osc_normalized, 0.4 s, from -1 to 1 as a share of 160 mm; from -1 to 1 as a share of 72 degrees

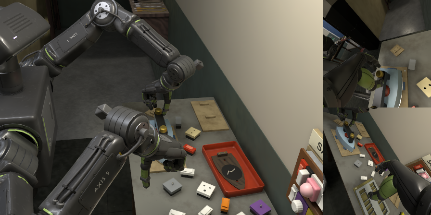R 379 -276 212, 0 0 -100, 82 57 0, 68, tips 15 5 125, 24 88 126, 6 88 126, -10 40 66, -21 39 59. L 438 116 130, 0 0 -100, 57 -82 0, 36, tips 15 -21 124, 24 -73 125, 6 -73 126, -10 -41 66, -21 -39 59. Base. Camera 271 -856 782, 15 82 -55, 99 -16 3

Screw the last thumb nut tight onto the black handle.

[-0.001, -0.001, 0.000, 0.000, 0.000, 0.000, -0.42, 0.000, 0.000, 0.000, 0.000, 0.000, 0.000, 0.000, 0.000, 0.000, 0.000, 0.000, 0.000, 0.000, 0.000, 0.000, -0.002, 0.000, -0.007, 0.001, 0.001, 0.011, 0.26, 0.000, 0.000, 0.000, 0.000, 0.007, 0.000, 0.006, 0.013, 0.000, 0.000, 0.000, 0.000, 0.000, 0.000, 0.000, 0.000, 0.000, 0.000]
